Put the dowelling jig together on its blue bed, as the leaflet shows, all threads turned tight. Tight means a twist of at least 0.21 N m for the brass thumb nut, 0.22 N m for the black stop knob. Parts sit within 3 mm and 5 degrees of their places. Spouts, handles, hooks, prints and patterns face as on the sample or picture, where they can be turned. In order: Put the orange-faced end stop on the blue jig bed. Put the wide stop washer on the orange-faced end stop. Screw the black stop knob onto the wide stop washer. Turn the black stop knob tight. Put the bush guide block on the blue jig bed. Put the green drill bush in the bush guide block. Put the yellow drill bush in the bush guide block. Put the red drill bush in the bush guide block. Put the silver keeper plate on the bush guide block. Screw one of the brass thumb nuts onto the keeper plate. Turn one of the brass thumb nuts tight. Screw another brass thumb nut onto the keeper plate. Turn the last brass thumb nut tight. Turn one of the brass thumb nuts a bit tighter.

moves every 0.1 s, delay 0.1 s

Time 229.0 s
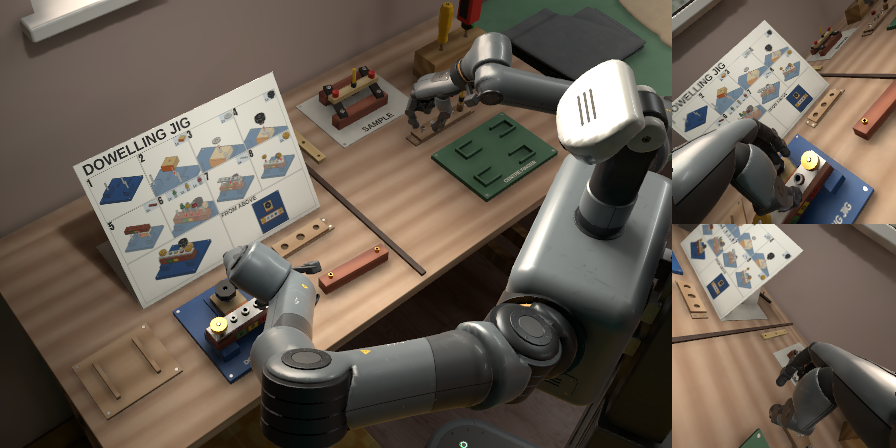C550 R554775555500600500409500541014t517525623i525567625m506544575r487540567e661745522 L470779448500600500543500410043t517483624i526424624m506424625r487460566e498688350

L482501486500472500500
L482501486500472500500
L482501486500472500500
L482502486500472500500
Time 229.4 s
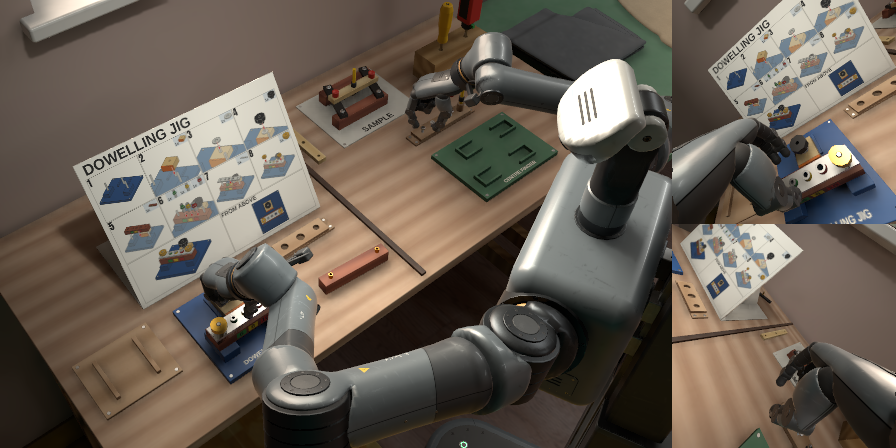C550 R554775555500600500409500541014t517525623i525567625m506544575r487540567e661745522 L462779442501600500577499436043t517483624i526424624m506424625r487460566e498693346

L483501486500473501500e497501505
L487502489500479501500
L492503494500487500500
L496504497500494500500
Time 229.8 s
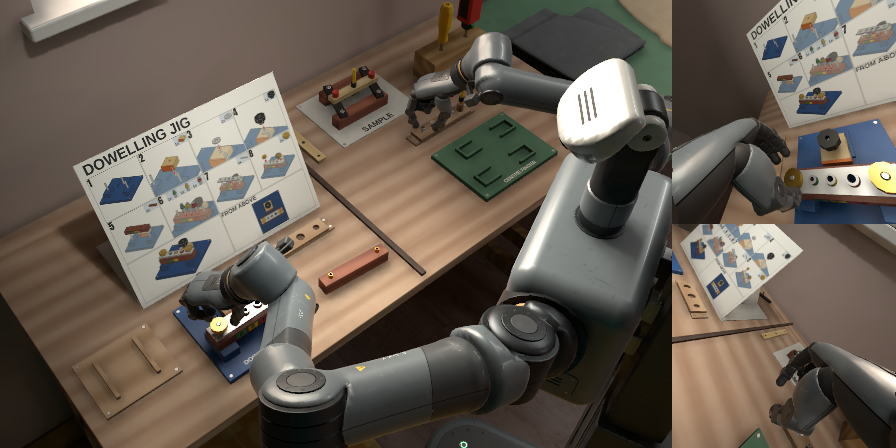C550 R554775555500600500409500541014t517525623i525567625m506544575r487540567e661745522 L455780437500600500594500467043t517483624i526424624m506424625r487460566e497694347

hold
hold
hold
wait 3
L501501500500493500500
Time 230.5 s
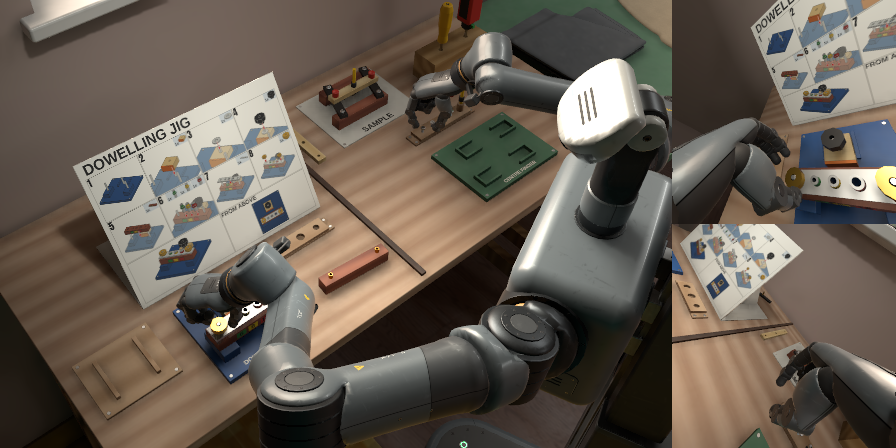C550 R554775555500600500409500541014t517525623i525567625m506544575r487540567e661745522 L455781436500600500595500470043t517483624i526424624m506424625r487460566e496695348

L501503499500485500500
L501507500500476500500
L501510500500470500500t500497500i500502500m500503500e489505527
L501511500500474500500t500495500i500504500m500506500e491504525
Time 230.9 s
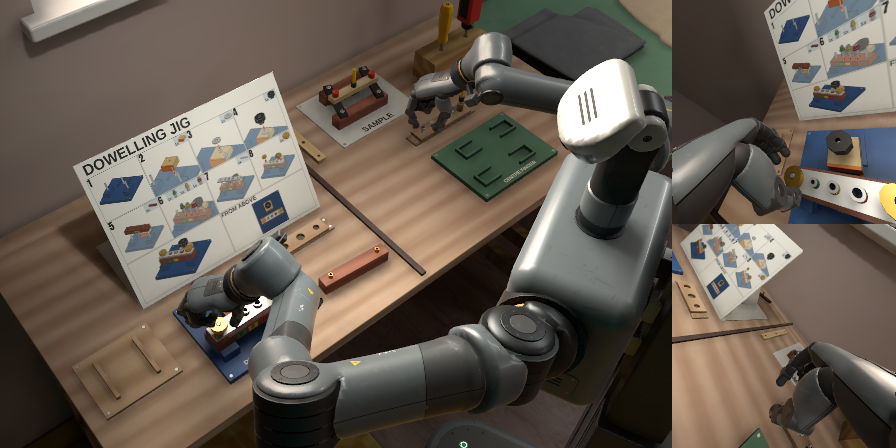C550 R554775555500600500409500541014t517525623i525567625m506544575r487540567e661745522 L455782436500600500600500490043t517483624i526424624m506424625r487460566e494696352

L500508500499483500500t500495500i500504500
L500504499499492500500t500495500i500504500m500506500
Lt500496500i500504500m500506500
Lt500496500i500504500m500506500
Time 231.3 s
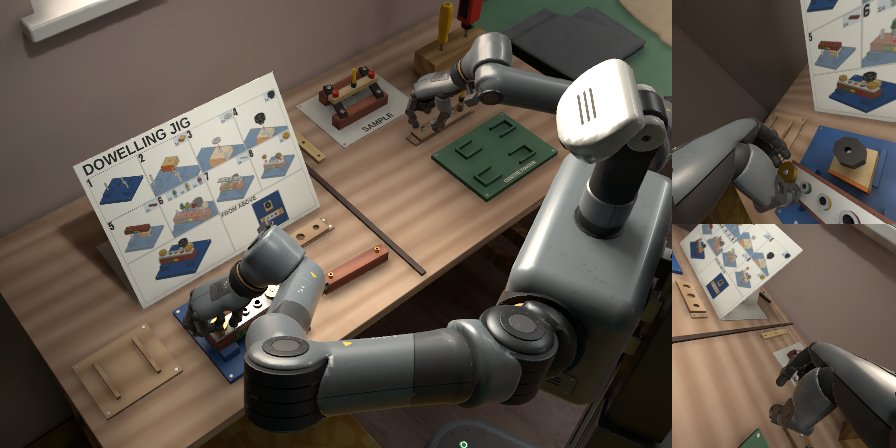C550 R554775555500600500409500541014t517525623i525567625m506544575r487540567e661745522 L455786436500600500598500518033t517478624i526428624m506430625r487460566e491698359

L501500500500500500500t500496500i500504500m500506500
Lt499500500i500504500m500506500
Li500504500m500501499
Li500504500
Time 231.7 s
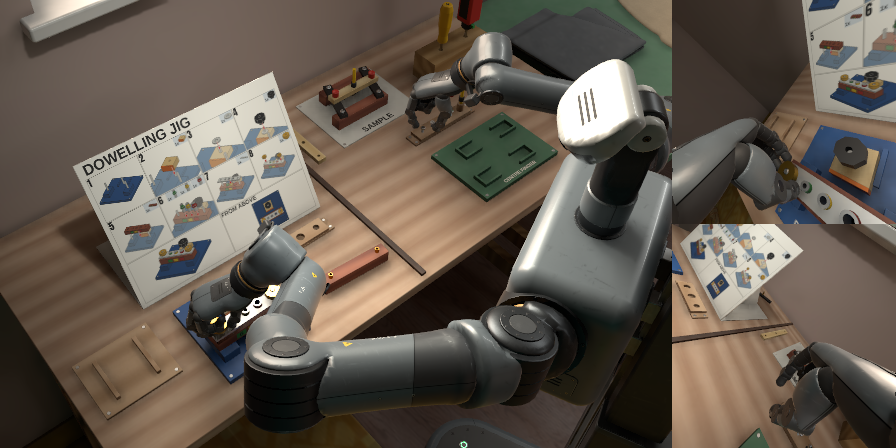C550 R554775555500600500409500541014t517525623i525567625m506544575r487540567e661745522 L455786436500600500598500519025t517476624i525434624m506436626r487460566e491698359

Lt500497500i500499500m500503499
Lt502483496i500506498m500510497r500500499
Lt503472491i499512496m500516494r500500497
Lt503472490i499514496m500516493
Lt502472490i499514496m500517493r500500497
L500499500500502500500r500500497
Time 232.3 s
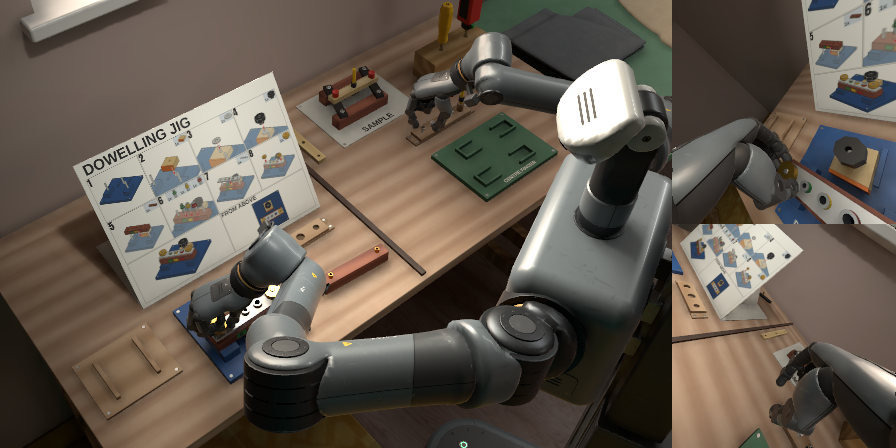C550 R554775555500600500409500541014t517525623i525567625m506544575r487540567e661745522 L455786436500600500598500518020t517473623i525435624m506436625r487459564e491698359

L500500500500513500500t502473491r500500497
L500500500500526500500i499513496r500500497
L500500500500532500500t503469488i499514495m500518492r500500497
L500500501500532500500t503465486i499517494m500519491e509496478
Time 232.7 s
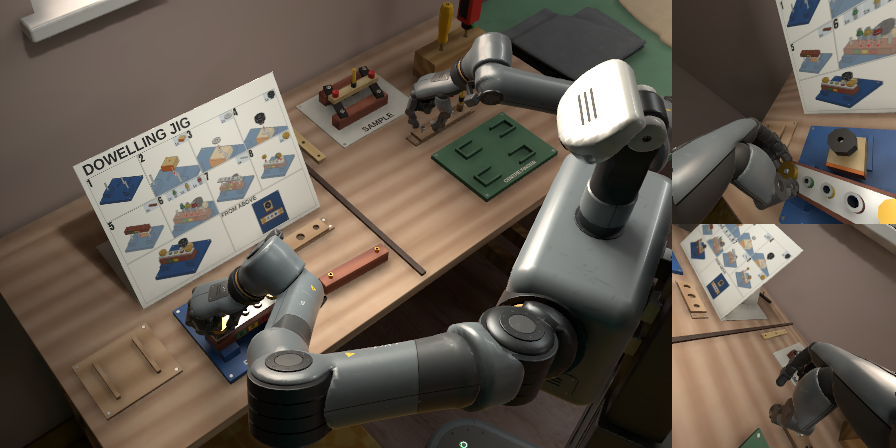C550 R554775555500600500409500541014t517525623i525567625m506544575r487540567e661745522 L455786436500600499600500493020t518473624i525436624m506438625r487459560e493697355

L500500502501533499500t504462483i498519493m500518490r500499498
L501499503501533499500m500516491
L502499503500533500500r500499499
R501500501 L502499504500533500500i498520492r500499499e505492495
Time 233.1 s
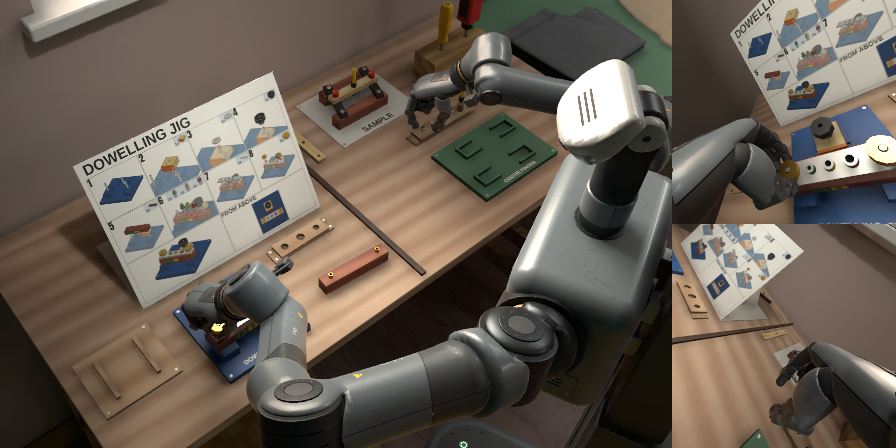C550 R553775554500600500409500541014t517525623i525567625m506544575r487540567e661745522 L455786435500600500585500447018t517472623i525435624m506441624r487458558e497696345

L503500503500533499500e503487502
L503500503500532499500
L503500503500526499500e500486509
L504500503500520500500
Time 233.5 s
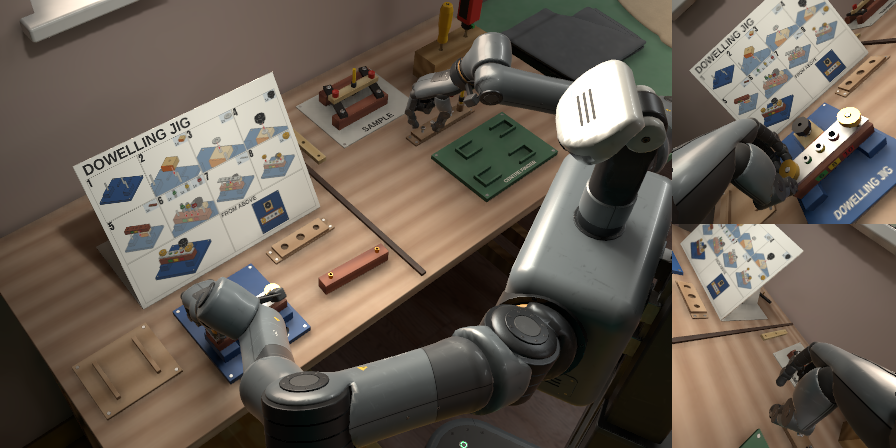C550 R554775554500600500409500541014t517525623i525567625m506544575r487540567e661745522 L455786436500600500552500414017t517472623i525435624m506441624r486458557e499691345

L504499502500517500500e499484514
L503499502499516499500e498488514
L504500502499518499500
L505500502499521500500
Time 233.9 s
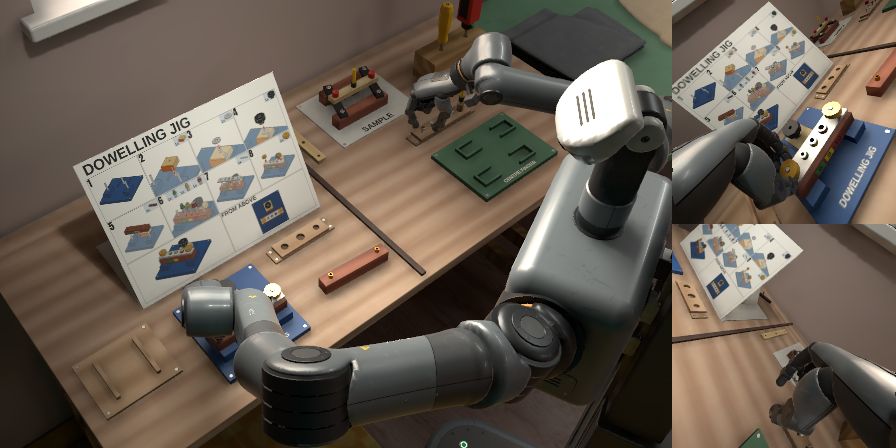C550 R554775555500600500409500541014t517525623i525567625m506544575r487540567e661745522 L454786436500600500529500404017t517472623i525435624m506442624r486458557e498686350

L505499502500521499500
L505499502500515498500
hold
L506499502
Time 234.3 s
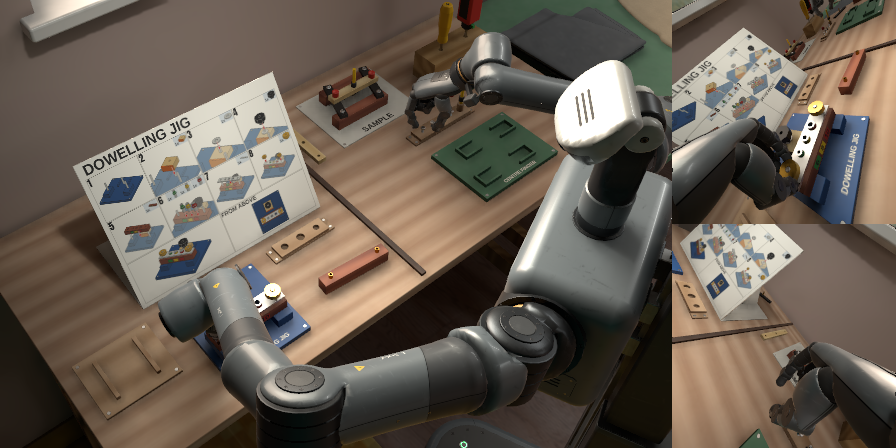C550 R553775555500600500409500541014t517525623i525567625m506544575r487540567e661745522 L454786436500600500506500400017t518472623i525434624m506442624r486458557e496693348

hold
R501500500 Lt502468487i499518494m500512494
Lt500486496i499508498m500505498
L506498501t500501500i500499500m500499500
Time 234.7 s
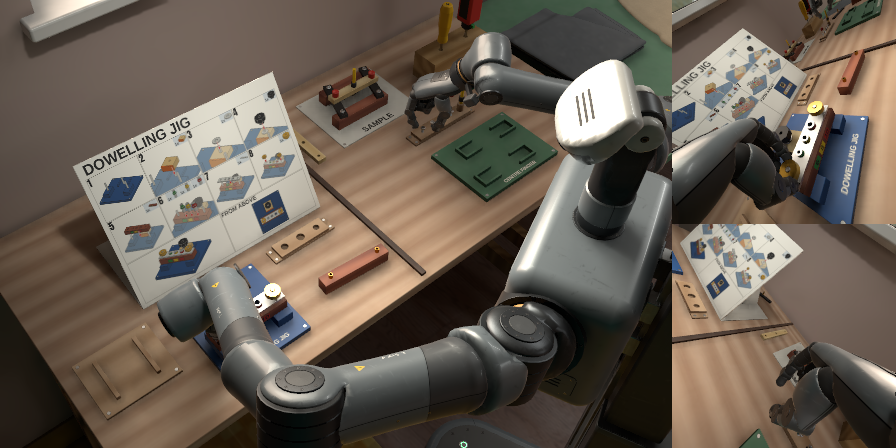C550 R553775555500600500409500541014t517525623i525567625m506544575r487540567e661745522 L454786436500600500506500400018t518472623i525434624m506442624r486458557e496694348

Lt500501500
Lt500501500i500499500m500499500
Lt500501500i500498500m500499500
Lt501503499i500496500m500496499
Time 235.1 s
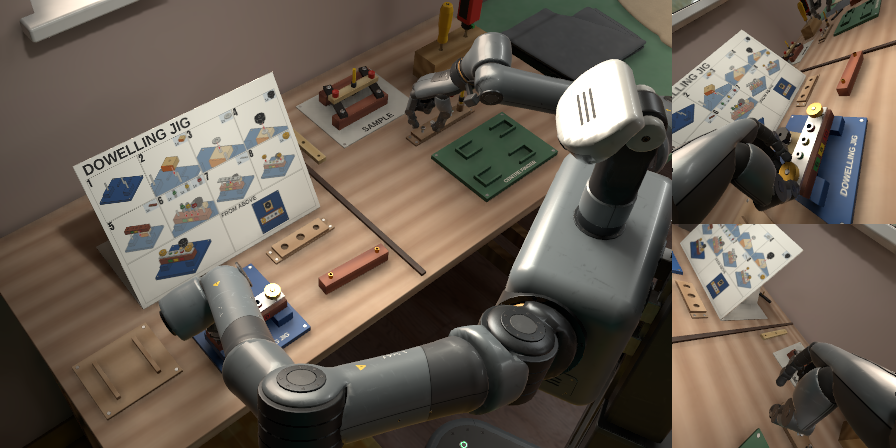C550 R554775555500600500409500541014t517525623i525567625m506544575r487540567e661745522 L455786436499600500505500400024t517476624i525433625m506438625r486458557e496694348

L502501500499492500500t500508499i501490500m500486499r500501505
L501501500499482500500t500506500i501493500m500485499r500502506
L500499500500479500500t499503500i500497500m500490500r500502507
L500499500501481500500i500501500m500498501r500501505e504483505
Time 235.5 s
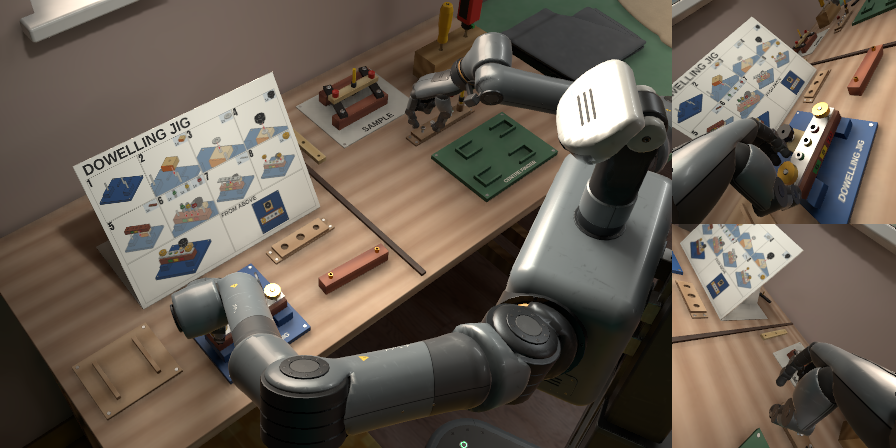C550 R554775555500600500409500541014t517525623i525567625m506544575r487540567e661745522 L455786436500600499521499402041t517482623i526424625m506424624r487459562e497690349

L501500500501484500500m500502501
L501501500500484499500r500500502
L500501499500483500500e501524480
L499500500500478501500
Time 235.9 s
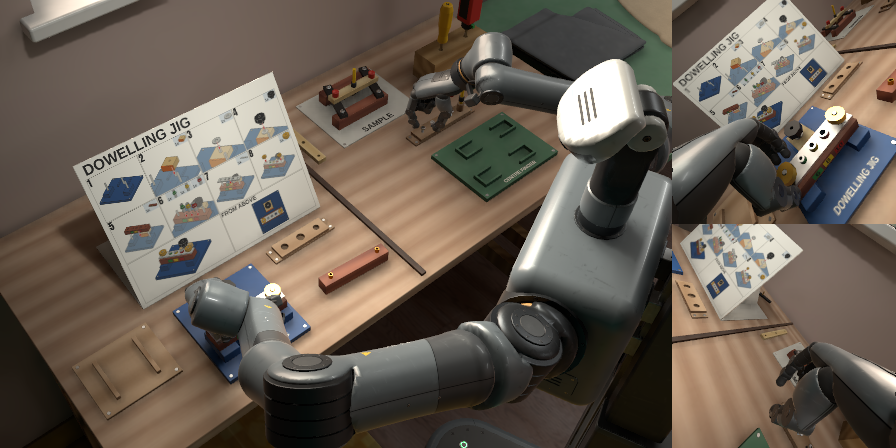C550 R554775555500600500409500541014t517525623i525567625m506544575r487540567e661745522 L456786436501600499545499411040t517482623i526426625m506425625r487460566e498688348

L498500499501468501500
L499499501501460500500
L499499501501457500500
L500499501501461501500t500496501i500505500m500505500
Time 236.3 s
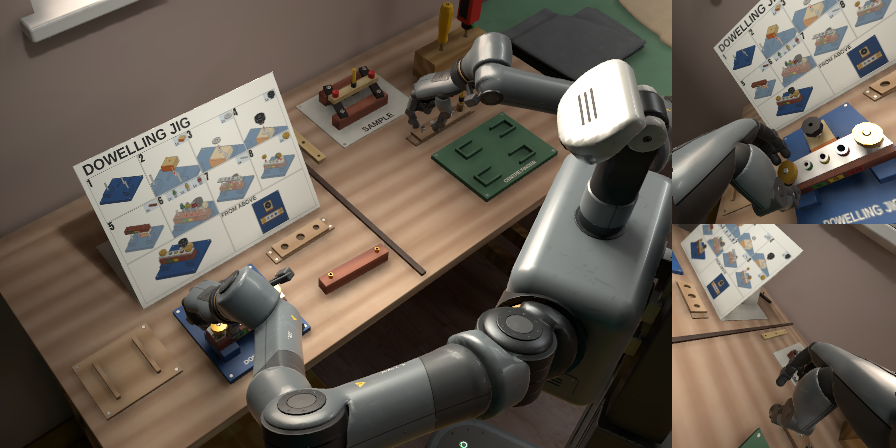C550 R554775555500600500409500541014t517525623i525567625m506544575r487540567e661745522 L455786436501600499583499444040t517482623i526426625m506425625r487460566e498698343

L500500500500468501500e491503517
L500500500500478500500t500496500i500505500m500505500
L500500500500490500500t500495500i500505500m500505500
L501500500t500495500i500505500m500505500
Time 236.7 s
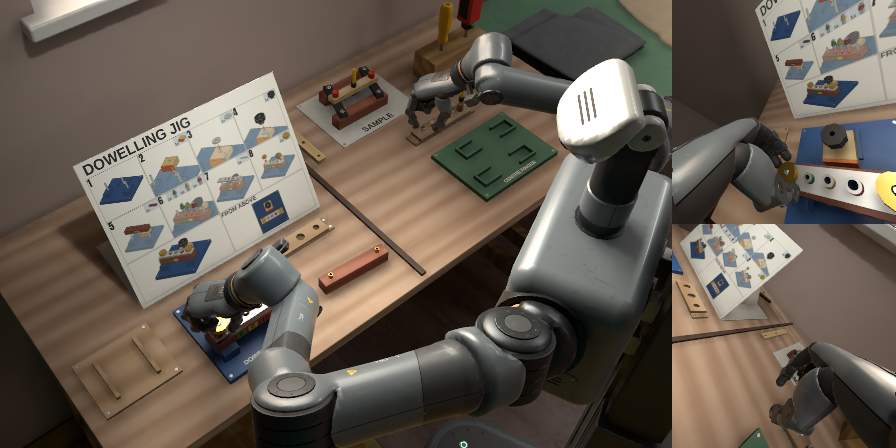C550 R554775555500600500409500541014t517525623i525567625m506544575r487540567e661745522 L455786436500600500598500482030t517478624i526431625m506431625r487460566e494700349

Lt500496500i500505500m500505500
Lt500500499i500505500m500505500
Lt500494499i500503499m500503499
Lt502478494i499510497m500509496r500499498
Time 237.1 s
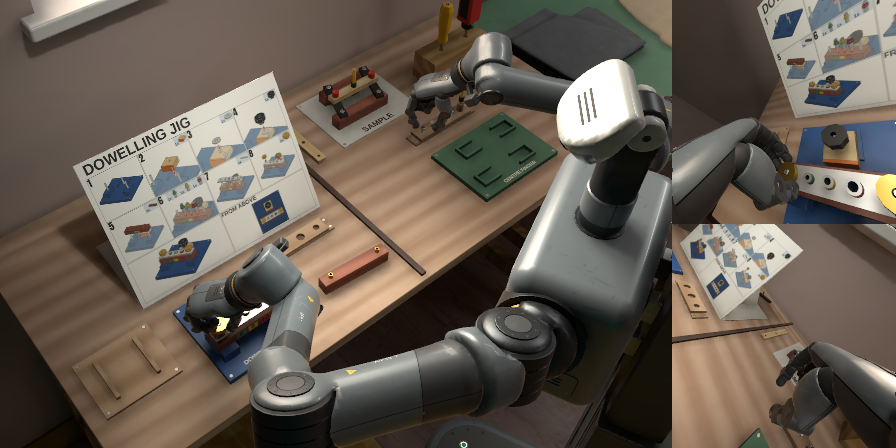C550 R554775555500600500409500541014t517525623i525567625m506544575r487540567e661745522 L455786436500600500598500482024t517476624i525435625m506435625r487460566e494700349

Lt504465486i499516494m500515492r500500497
Lt505462483i499518493m500518491r500500497
Lt504462483i498520492m500519490r500500497
Lt504463484m500520491r500500497
Lr500500497
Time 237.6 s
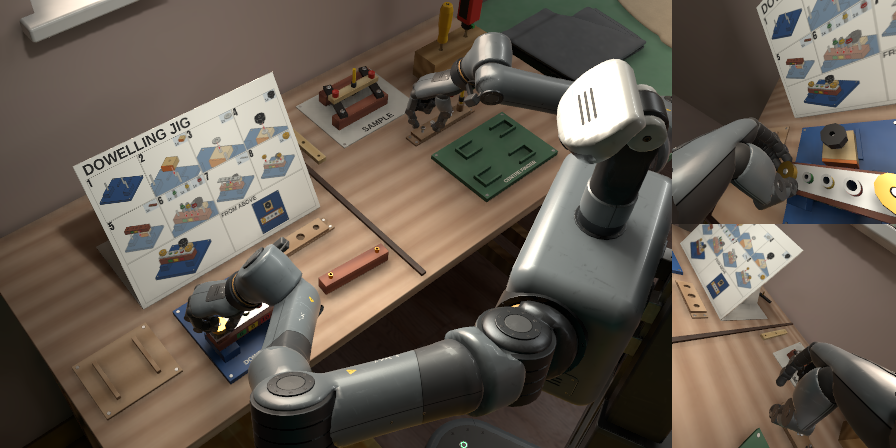C550 R554775555500600500409500541014t517525623i525567625m506544575r487540567e661745522 L455786436500600500598500482019t517472623i525436624m506436624r487460563e494700349

Lr500500497
L500500500500504500500
L500500500500513500500r500499498
L500500500500520500500
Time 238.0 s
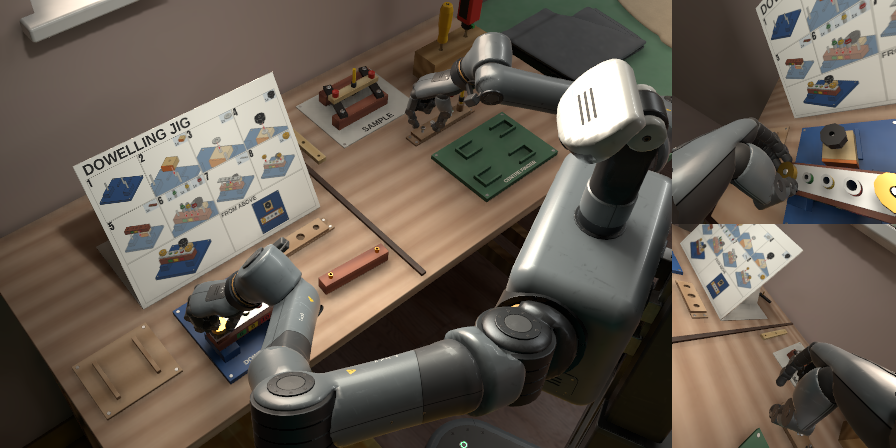C550 R554775555500600500409500541014t517525623i525567625m506544575r487540567e661745522 L455786436500600500598500480019t517472623i525436624m506436625r487460559e494700349

L499500500500522500500
L500500500500523500500t502463483m500518491r500499498
L500500500500523500500e506493491
L500500500500520500500
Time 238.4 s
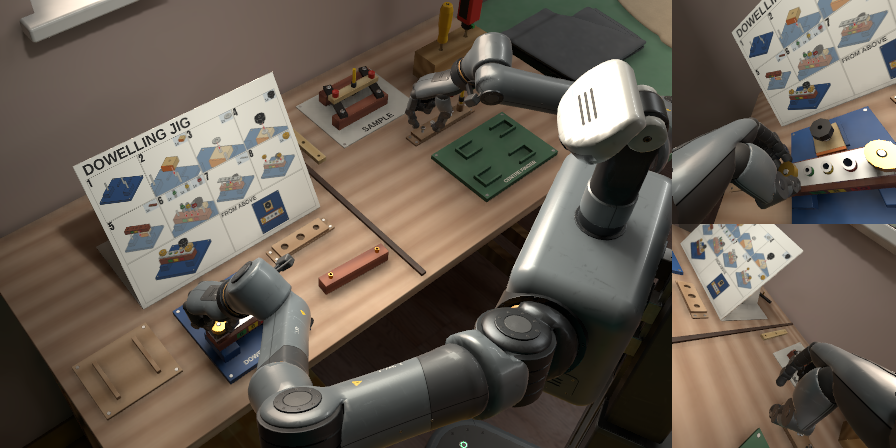C550 R554775555500600500409500541014t517525623i525567625m506544575r487540567e661745522 L455786436500600500587500451019t521472623i525436624m506438624r487458558e497700344

L500500500500514500500t498463483m500516492r500499500
L500500500500510500500
L500500501500508500500
L500500501500508500500t496463483
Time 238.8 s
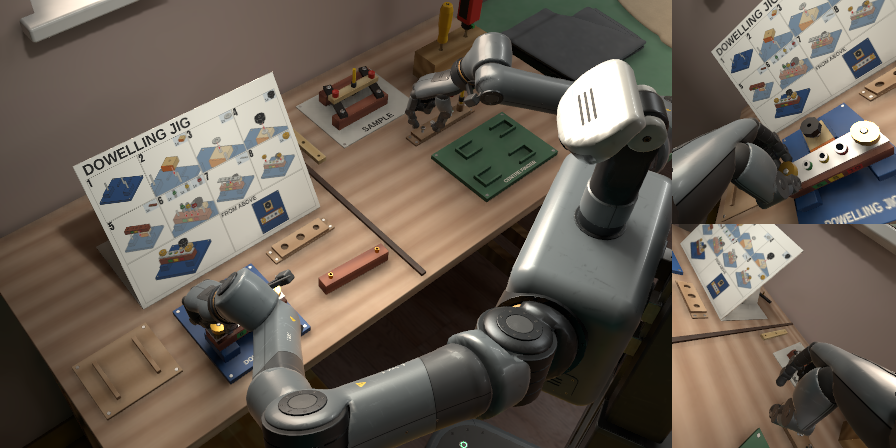C550 R554775555500600500409500541014t517525623i525567625m506544575r487540567e661745522 L455786436500600500574500433018t522472623i525436624m506438624r486457557e498697342

L500500500500508500500
L500500500500508500500
L500500500500509500500
L500500500500509500500
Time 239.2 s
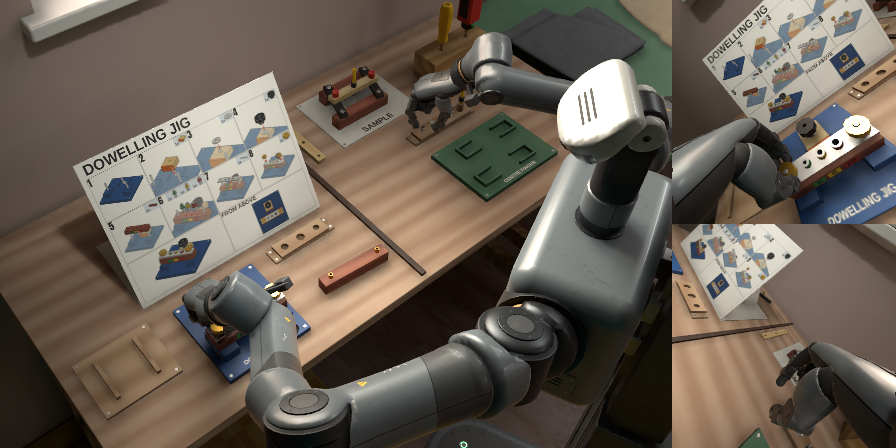C550 R554775555500600500409500541014t517525623i525567625m506544575r487540567e661745522 L455786436500600500567500426018t522472623i525436624m506438624r486457557e499697342

L499500501500508500500t495463483
L500500501500508500500
L500500500500509500500
L500500500500500500500
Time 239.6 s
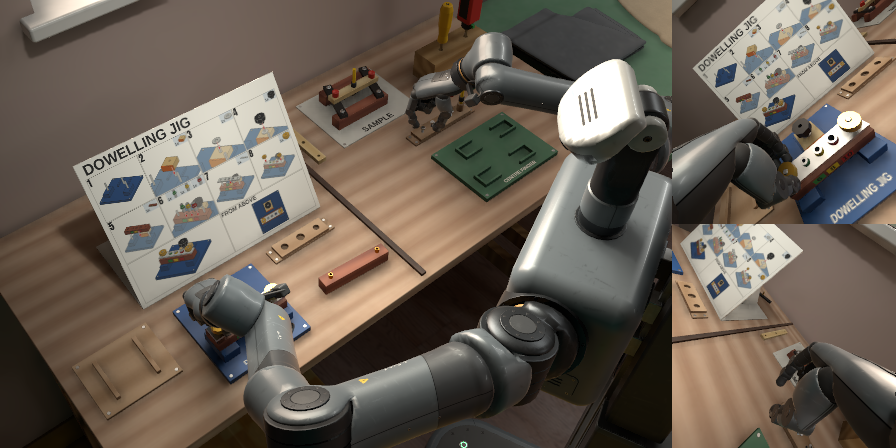C550 R554775555500600500409500541014t517525623i525567625m506544575r487540567e661745522 L456786436500600500558500419019t521472623i525436624m506437624r486457557e499695343

hold
Lt495463483
hold
hold
L499500500t497465485i499518493
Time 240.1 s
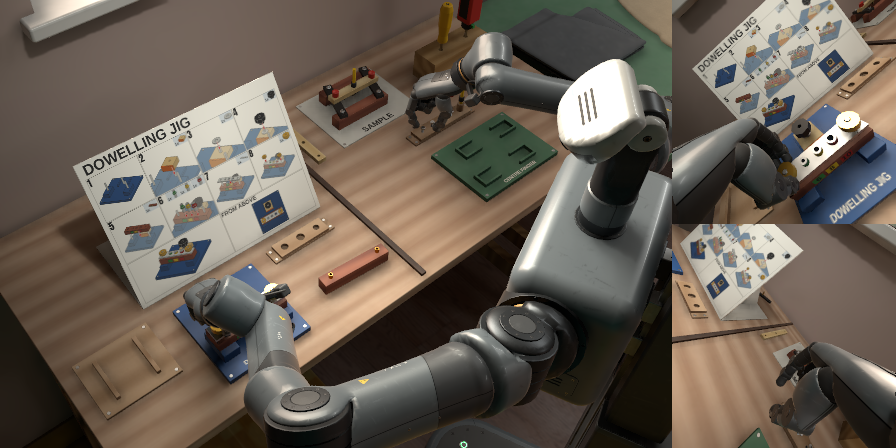C550 R554775555500600500409500541014t517525623i525567625m506544575r487540567e661745522 L456786436500600500559500419019t519472623i525436624m506436624r486457557e499696342

Lt497482495i499509498m500509497
L499499500t500501500i500499500m500501500
Lm500499500
Lt499501500i500498500m500498500
Lt499501500i500498500m500498500
L500499500t499502500i500497500m500497500
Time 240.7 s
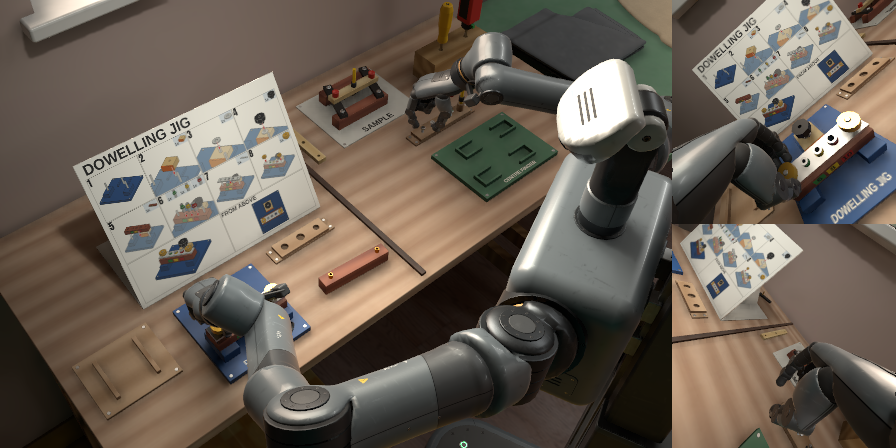C550 R554775555500600500409500541014t517525623i525567625m506544575r487540567e661745522 L456786436500600500558500419025t520475624i525434625m506435625r486457557e499695342

L500495500t498508499i501492500m500491500r500502504
L500488500t497503499i500498500m500497500r500502506
L502476500t498505500i501494500m500494500r500502506
L504465501t499508500i501490500m500491500r500501505
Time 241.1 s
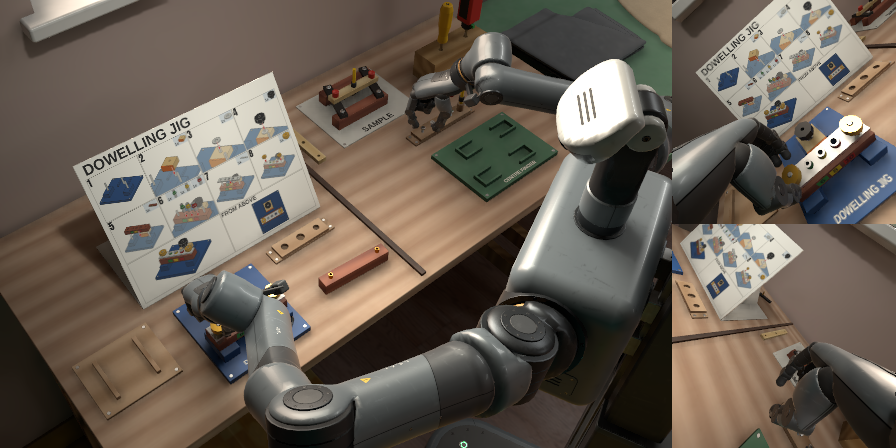C550 R554775555500600500409500541014t517525623i525567625m506544575r487540567e661745522 L455782436500600500558500419035t518480623i526429625m506429625r487459561e499694342

L505460502t499511500i501487500m500487500r500500504
L506462502r500500503
L504472501t500505500e508487496
L502483501
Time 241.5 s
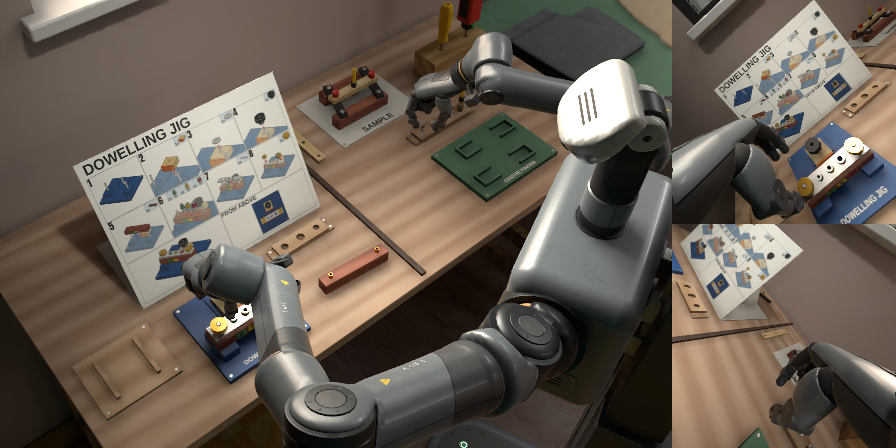C550 R554775555500600500409500541014t517525623i525567625m506544575r487540567e661745522 L457766437500600500558500419058t517490623i527416625m506416625r487460566e504688339

L501493501
L500498500
hold
hold
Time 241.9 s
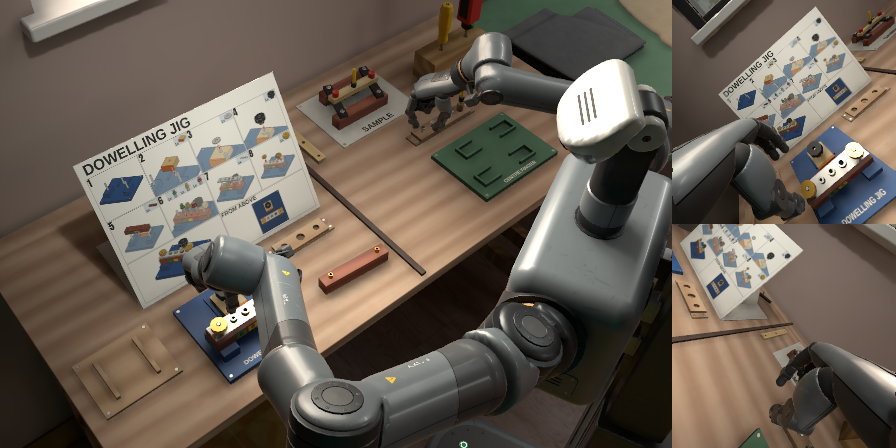C550 R554775555500600500409500541014t517525623i525567625m506544575r487540567e661745522 L458763437500600500558500419060t517492623i527415625m506416625r487460566e505685338

hold
hold
hold
hold
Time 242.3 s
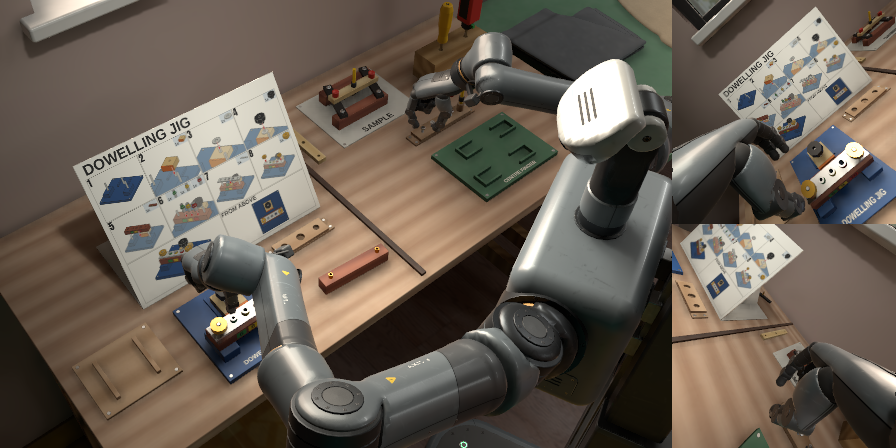C550 R554775555500600500409500541014t517525623i525567625m506544575r487540567e661745522 L458763437500600500558500419060t517492623i527415625m506416625r487460566e505685338

hold
hold
hold
hold
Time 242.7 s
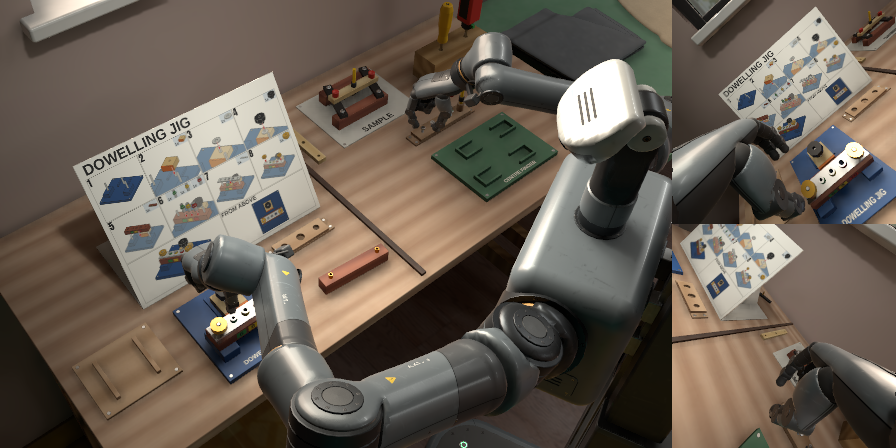C550 R554775555500600500409500541014t517525623i525567625m506544575r487540567e661745522 L458763437500600500558500419060t517492623i527415625m506416625r487460566e505685338

done
